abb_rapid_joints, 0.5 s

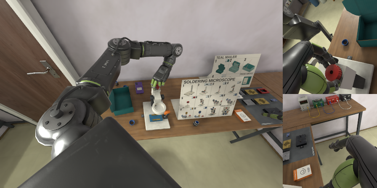R joints 42 24 -25 99 -5 -93 106, 633 -282 272, 66 17 -73, 25 -97 0, 96, tips 15 -11 123, 23 103 125, 7 105 125, -10 40 66, -21 39 59. L joints 94 36 -104 67 118 -112 -145, 467 274 236, 0 0 -100, 100 5 0, 32, tips 16 -23 124, 24 -70 126, 6 -71 126, -10 -43 56, -22 -42 51. Torso joints 460. Base. Head 43 50. Camera 81 53 665, 48 44 -76, 68 -74 0
T_ROB_R: MoveAbsJ [41.7,24.2,-25.2,98.7,-5.1,-93.5,106.2], vmax, fine, tool0;
T_ROB_R: g_MoveTo 96.0;
T_ROB_R: Set_thumb [15.1,-10.7,123.2];
T_ROB_R: Set_index [23.0,102.8,125.3];
T_ROB_R: Set_middle [6.7,104.7,125.4];
T_ROB_R: Set_ring [-10.1,40.2,66.1];
T_ROB_R: Set_little [-21.2,38.7,59.1];
T_ROB_L: MoveAbsJ [94.5,36.1,-103.7,66.8,118.3,-112.3,-145.2], vmax, fine, tool0;
T_ROB_L: g_MoveTo 32.0;
T_ROB_L: Set_thumb [16.0,-23.3,124.3];
T_ROB_L: Set_index [24.5,-70.0,125.8];
T_ROB_L: Set_middle [6.3,-70.7,125.8];
T_ROB_L: Set_ring [-10.1,-43.2,55.9];
T_ROB_L: Set_little [-21.9,-42.0,50.9];
Set_torso [460.2];
Set_base [0.0,0.0,0.0];
Set_head [42.6,49.6];

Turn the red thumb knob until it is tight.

T_ROB_R: MoveAbsJ [41.3,24.2,-25.3,98.8,-5.3,-93.3,106.4], vmax, fine, tool0;
T_ROB_R: Set_thumb [15.3,-11.3,123.8];
T_ROB_R: Set_index [23.2,104.7,125.2];
T_ROB_R: Set_middle [6.7,104.8,125.4];
T_ROB_R: Set_ring [-10.1,40.2,65.8];
T_ROB_R: Set_little [-20.8,39.1,58.3];
T_ROB_L: MoveAbsJ [93.7,39.7,-102.6,66.8,123.7,-106.4,-130.4], vmax, fine, tool0;
T_ROB_L: g_MoveTo 45.1;
T_ROB_L: Set_thumb [14.8,-17.2,124.2];
T_ROB_L: Set_index [24.2,-76.9,124.8];
T_ROB_L: Set_middle [6.3,-76.7,125.8];
T_ROB_L: Set_ring [-10.0,-40.9,63.3];
T_ROB_L: Set_little [-21.8,-40.4,55.1];
Set_torso [462.9];
Set_base [-0.1,0.0,0.0];
